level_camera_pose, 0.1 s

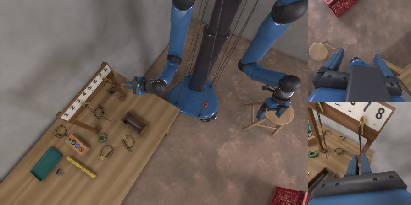R -219 777 422, -86 40 31, 9 -47 88, 13. L 554 846 239, 5 92 -38, -99 0 -13, 94. Base. Camera 1102, -7 93 37, 100 8 0
R445694356414540531509453588013 L638712310505592462401500487094 B500500500

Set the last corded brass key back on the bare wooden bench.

R451697356415549518497462592013
